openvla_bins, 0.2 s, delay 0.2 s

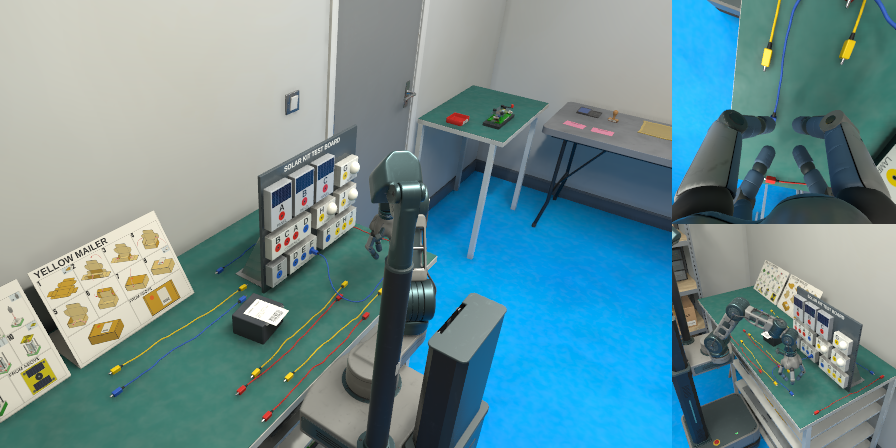R 165 99 1954, -2 81 59, -43 -54 73, 40, tips 0 -29 158, 28 0 158, 0 30 158, -31 0 157. Base. Camera 1214, 4 -84 -53

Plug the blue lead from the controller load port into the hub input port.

130 137 133 125 145 141 63 128 128 128 128 128 128 128 128 128 128 128 128 128 128 128
